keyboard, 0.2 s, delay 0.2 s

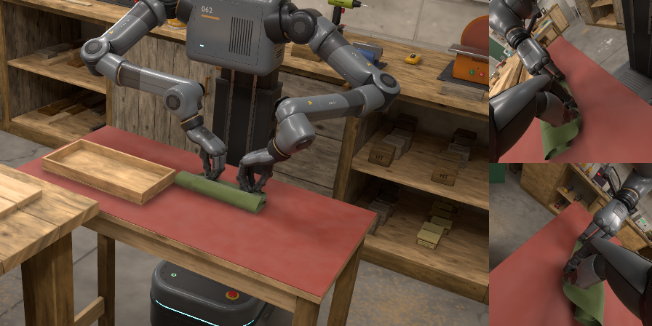R -16 781 1504, 0 100 0, 88 1 -47, 0, tips 16 41 123, 24 56 126, 6 56 126, -13 57 122. L 106 777 1437, 0 100 0, 88 0 -48, 0, tips 17 -41 123, 24 -57 125, 6 -55 126, -13 -57 123. Base. Camera 803, 4 44 90, 100 -10 0

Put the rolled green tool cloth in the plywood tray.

R> a4 r9 w5 e1 z67 thumb 0 1 0 index 0 1 0 middle 0 -1 0 ring 0 5 -1 L> d5 r9 q1 z68 index 1 -4 0 ring 0 -1 0
